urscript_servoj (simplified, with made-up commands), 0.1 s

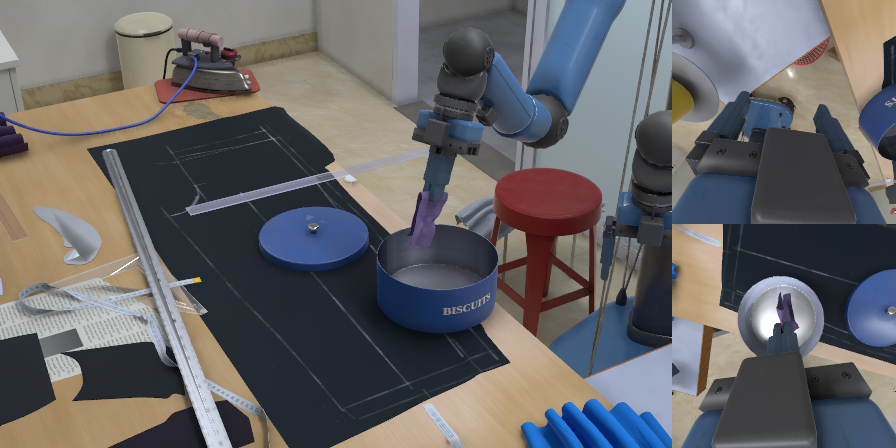R joints 23 34 103 1 -113 -2, 604 -431 193, 38 -14 -92, -34 -94 0, 2. L joints -29 60 42 0 -102 29, 648 -103 127, 0 0 -100, 0 -100 0, 94. Torso joints 608. Camera 1902 -152 934, -81 -28 -52, -31 95 -3
right: servoj([0.3973, 0.5896, 1.8001, 0.0214, -1.9762, -0.0376])
right: rq_move(249)
left: servoj([-0.5112, 1.0474, 0.7268, 0.0000, -1.7745, 0.5113])
left: rq_move(0)
set_torso([0.608])

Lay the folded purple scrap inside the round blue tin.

right: servoj([0.4024, 0.5962, 1.7492, 0.0250, -1.9797, -0.0403])
right: rq_move(253)
left: servoj([-0.5113, 1.0491, 0.7229, 0.0001, -1.7725, 0.5113])
